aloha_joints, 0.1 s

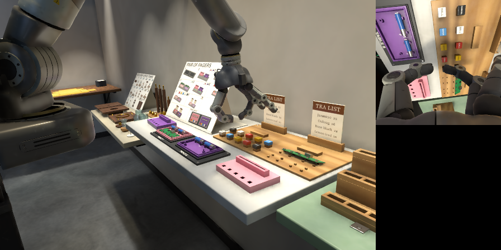R joints 42 34 31 106 -39 49 10, 585 -158 94, 7 -3 -100, 94 -34 8, 21, tips 0 -23 158, 30 124 157, 0 21 160, -30 124 157. Torso joints 783. Base. Camera -45 -681 327, 61 74 -29, 76 -65 -7
[0.728, 0.585, 0.548, 1.858, -0.673, 0.861, 0.180, 0.14, 0.000, -0.023, 0.158, 0.030, 0.124, 0.157, 0.000, 0.021, 0.160, -0.030, 0.124, 0.157, 0.783, 0.000, 0.000, 0.000]

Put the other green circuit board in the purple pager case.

[0.694, 0.622, 0.444, 1.754, -0.643, 0.909, 0.370, 0.13, 0.000, -0.023, 0.158, 0.030, 0.125, 0.158, 0.000, 0.021, 0.160, -0.030, 0.124, 0.157, 0.783, 0.000, 0.000, 0.000]
